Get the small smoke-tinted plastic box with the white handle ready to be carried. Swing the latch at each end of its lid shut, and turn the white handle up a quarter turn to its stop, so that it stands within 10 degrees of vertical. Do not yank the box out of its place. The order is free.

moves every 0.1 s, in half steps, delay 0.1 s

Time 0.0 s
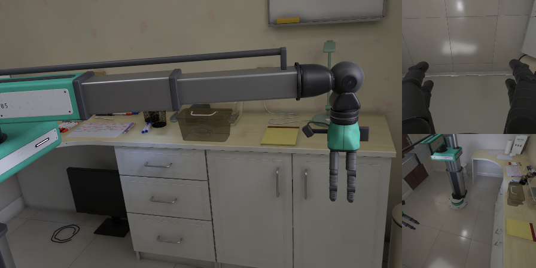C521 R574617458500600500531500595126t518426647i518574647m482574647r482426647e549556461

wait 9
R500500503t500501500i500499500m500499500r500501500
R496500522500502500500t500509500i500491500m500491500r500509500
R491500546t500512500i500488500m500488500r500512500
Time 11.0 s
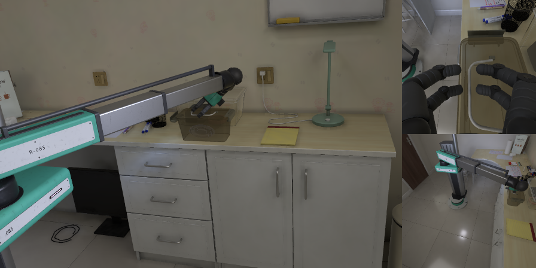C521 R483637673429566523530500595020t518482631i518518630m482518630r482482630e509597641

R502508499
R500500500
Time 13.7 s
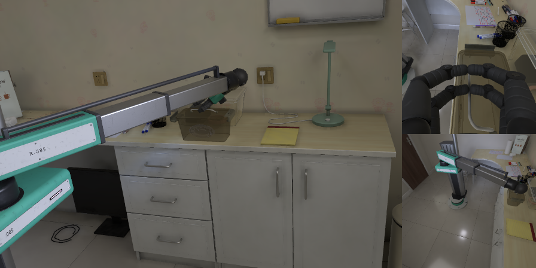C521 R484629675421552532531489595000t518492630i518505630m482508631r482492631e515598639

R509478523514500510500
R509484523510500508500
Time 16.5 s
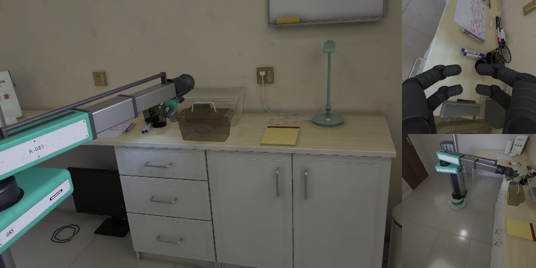C521 R440636690446562557509437577020t518482631i518518631m482518631r482482631e461598635

R483542507490510465500
R489540505489510466500
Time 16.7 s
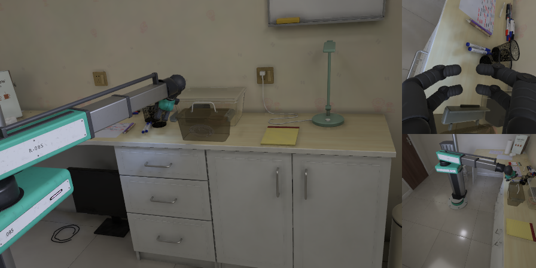C521 R438642691460572556502440580020t518482631i518518631m482518631r482482631e449598636

R495540503486508466500
R503536500486508466500
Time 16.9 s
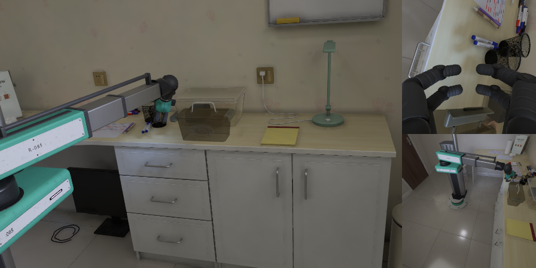C521 R437647691471580553497444583020t518482631i518518631m482518631r482482631e442598637

R507532500484508467500
R512528499483508468500
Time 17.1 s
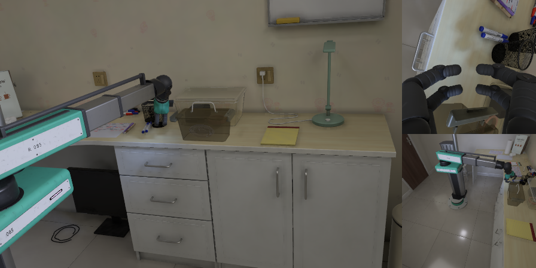C521 R438649691480584550494448585020t518482631i518518631m482518631r482482631e439598638

R518524497483506468500
R524518493483506468500
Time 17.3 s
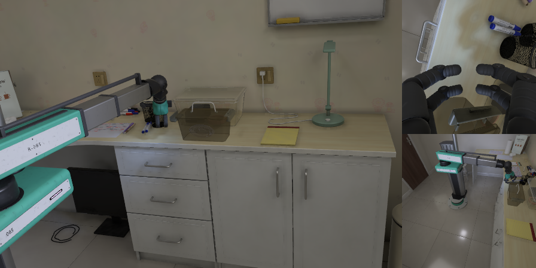C521 R441653691495590543489457589020t518482631i518518631m482518631r482482631e432598642

R525510494488506472500
R521502495496506476500
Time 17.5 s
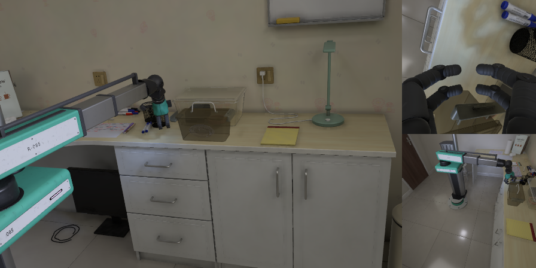C521 R444654690506592538487463592020t518482631i518518631m482518631r482482631e429598644

R509492496508504484500
R500482497519502489500
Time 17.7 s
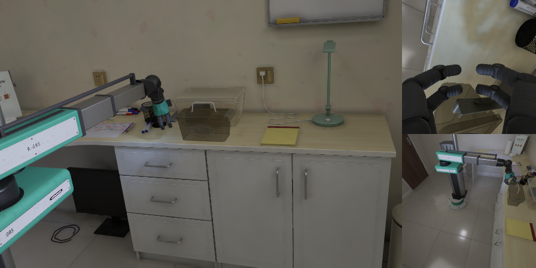C521 R446654689512591539486463592020t518482631i518518631m482518631r482482631e428598644

R499474498525500490500
R499470498526500492500
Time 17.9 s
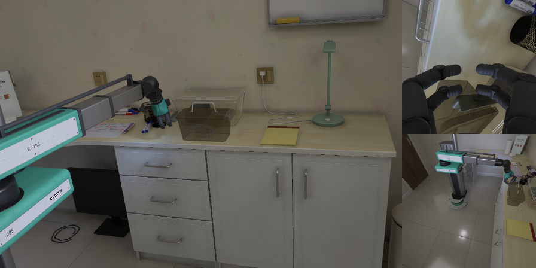C521 R446651689515587546485456588020t518482631i518518631m482518631r482482631e425598640

R502472496524500493500
R505474497520500493500
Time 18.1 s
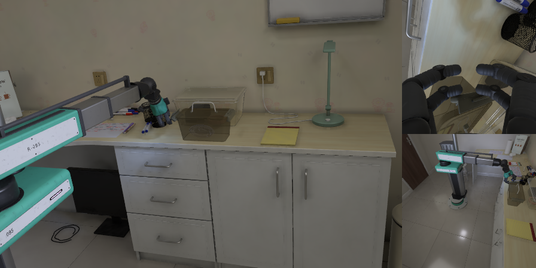C521 R446647689518581556483446583020t518482631i518518631m482518631r482482631e423598633

R509476496518500495500
R512480496514500495500
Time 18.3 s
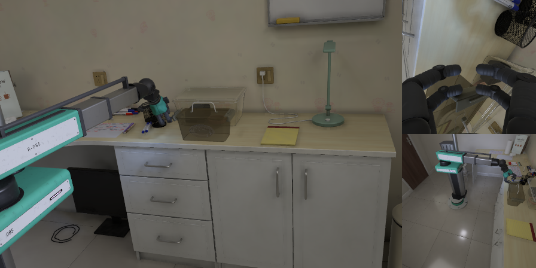C521 R447645689520576562482441579020t518482631i518518631m482518631r482482631e423598629

hold
hold
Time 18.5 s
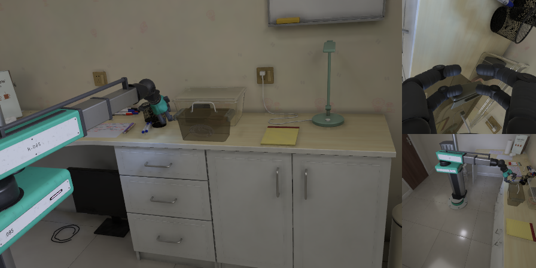C521 R448643689521574564481439577020t518482631i518518631m482518631r482482631e423598628

R502498499
R502498499501500502500
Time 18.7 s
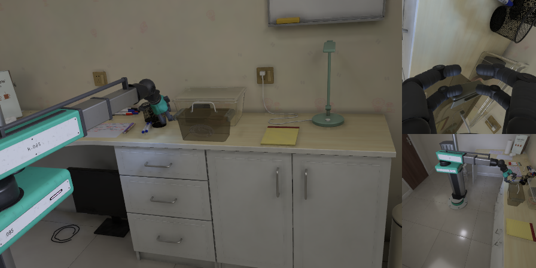C521 R448643689521574564481439577020t518482631i518518631m482518631r482482631e423598628

R500500500
hold
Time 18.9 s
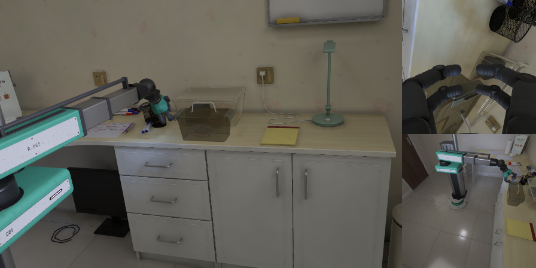C521 R448643689521574564481439577020t518482631i518518631m482518631r482482631e423597628

R497500500t500497500i500503500m500503500r500497500
R488494494505500497500t500488501i500512500m500512500r500489500
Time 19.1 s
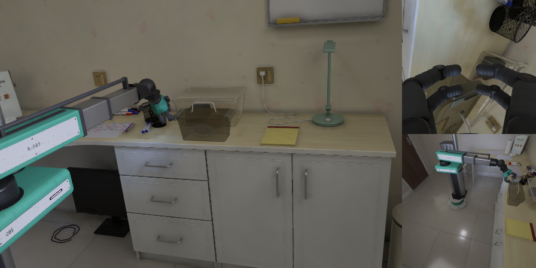C521 R448643689521574564481439577021t518481631i518519631m482518631r482481631e423597627

R477488484509500496500t500487500i500513500m500513500r500487500
R465478471517500496500
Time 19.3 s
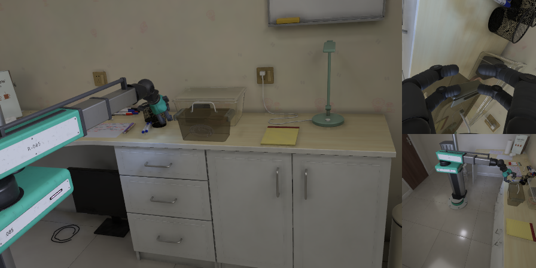C521 R445642687522572566480437575038t518473631i518526631m482526631r482474631e420598624

R456470458520500493500
R451464441521500492500
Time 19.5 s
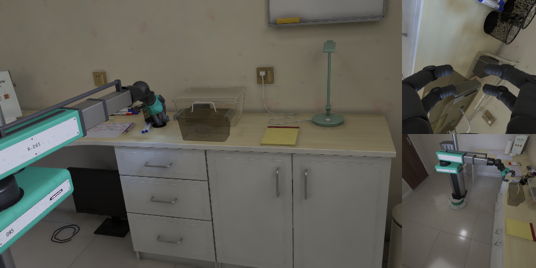C521 R441638683524566572479432570046t518469631i518531631m482531631r482469631e415598617

R454460432524500493500
R462462429523500494500
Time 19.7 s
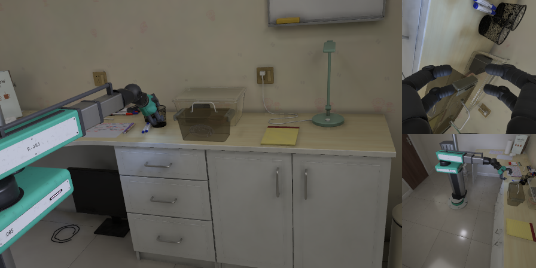C521 R435634675525558577477426563047t518468631i518531631m482531631r482468631e408598606

R471468435518500495500
R485482462
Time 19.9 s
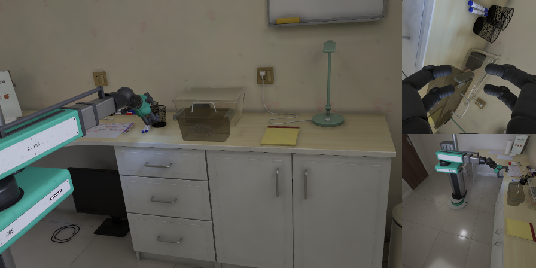C521 R432630668527552581475423558047t518468631i518531631m482531631r482468631e404598596

hold
R501500502
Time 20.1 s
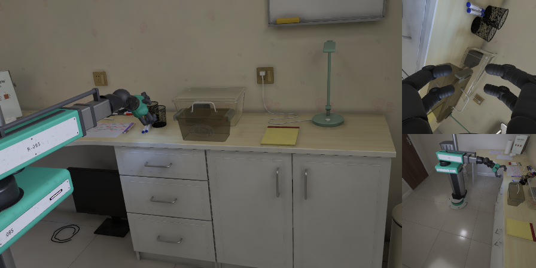C521 R431629667527551582475422557047t518468631i518531631m482531631r482468631e403598594

hold
hold
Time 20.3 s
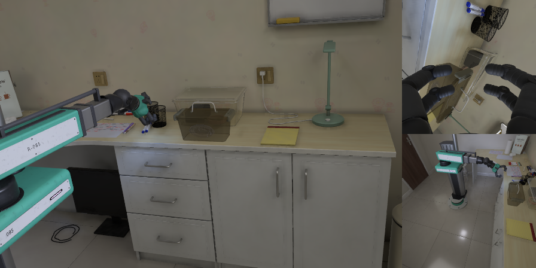C521 R431629666527551582475422557047t518468631i518531631m482531631r482468631e404598594

hold
hold
